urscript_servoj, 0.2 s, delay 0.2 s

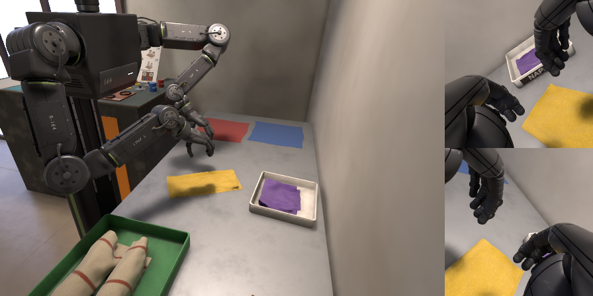R joints 14 23 -50 123 16 -70 28, 387 17 946, 1 17 -99, 82 56 10, 46, tips 13 10 105, 18 68 105, 3 68 105, -11 69 102, -23 70 92. L joints 93 28 -145 138 7 -81 143, 358 106 946, 10 -13 -99, -99 -4 -10, 46, tips 12 -10 104, 17 -68 105, 4 -69 105, -11 -69 102, -23 -71 92. Torso joints 842. Base. Camera 660 -705 1383, -22 85 -48, 96 27 3
servoj([0.2502, 0.4080, -0.8713, 2.1470, 0.2744, -1.2225, 0.4816]) # right
rq_move(110) # right
set_thumb([0.013, 0.010, 0.105]) # right
set_index([0.018, 0.068, 0.105]) # right
set_middle([0.003, 0.068, 0.105]) # right
set_ring([-0.011, 0.069, 0.102]) # right
set_little([-0.023, 0.070, 0.092]) # right
servoj([1.6242, 0.4918, -2.5389, 2.4164, 0.1252, -1.4068, 2.4973]) # left
rq_move(109) # left
set_thumb([0.012, -0.010, 0.104]) # left
set_index([0.017, -0.068, 0.105]) # left
set_middle([0.004, -0.069, 0.105]) # left
set_ring([-0.011, -0.069, 0.102]) # left
set_little([-0.023, -0.071, 0.092]) # left
set_torso([0.842])
set_base([0.000, 0.000, 0.0000])

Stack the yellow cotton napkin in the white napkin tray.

servoj([0.2501, 0.4049, -0.8737, 2.1479, 0.2698, -1.2257, 0.4829]) # right
servoj([1.6245, 0.4954, -2.5424, 2.4193, 0.1199, -1.4071, 2.4982]) # left
set_thumb([0.013, -0.010, 0.104]) # left
set_little([-0.023, -0.070, 0.092]) # left
set_base([0.025, -0.075, 0.1285])
